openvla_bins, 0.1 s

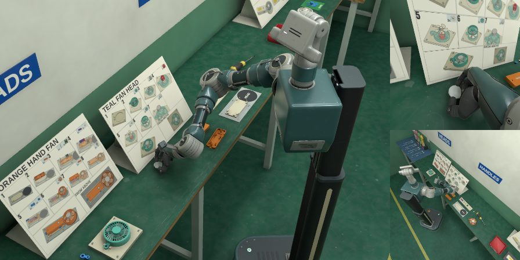R -147 144 1848, -44 77 46, -34 -62 71, 17, tips 17 24 107, 17 68 108, 7 43 64, -10 41 58, -21 40 53. Base. Camera 1337, 0 -75 -66

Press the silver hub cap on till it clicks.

125 126 113 127 122 124 5 128 128 128 128 128 128 128 129 127 127 129 127 128 129 127 128 128 128
